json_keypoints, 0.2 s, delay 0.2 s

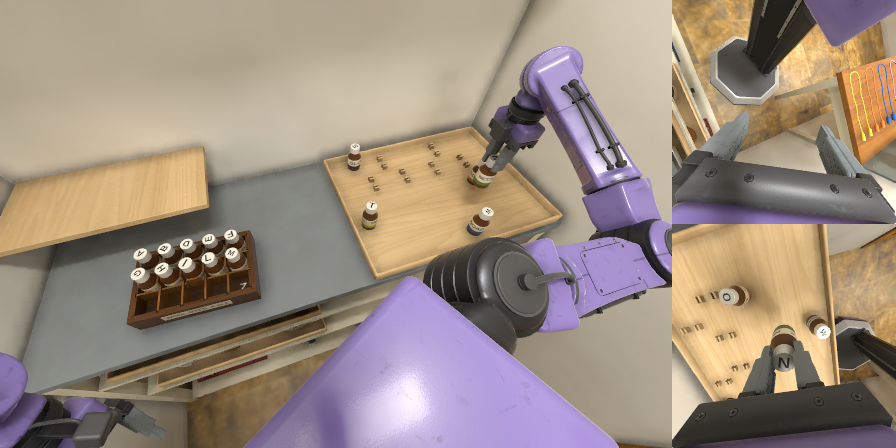R 193 -675 189, 0 -1 -100, -88 48 0, 28. L 239 200 165, -50 1 -86, -54 77 32, 94. Base. Head -44 55. Camera 102 -50 640, 41 -40 -82, -69 -72 0
{"right": {"points": [193.2, -674.4, 308.8, 214.0, -686.8, 188.9, 172.1, -663.8, 188.7]}, "left": {"points": [299.5, 198.8, 269.1, 208.1, 243.8, 183.8, 270.1, 155.5, 147.0]}, "base": [0.0, 0.0, 0.000], "head": [-0.768, 0.963]}

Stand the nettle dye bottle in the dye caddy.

{"right": {"points": [263.0, -553.9, 318.1, 271.9, -558.1, 198.1, 254.1, -548.3, 198.2]}, "left": {"points": [299.5, 199.2, 269.1, 208.1, 244.0, 183.7, 270.2, 155.7, 147.0]}, "base": [0.0, 0.1, 0.000]}
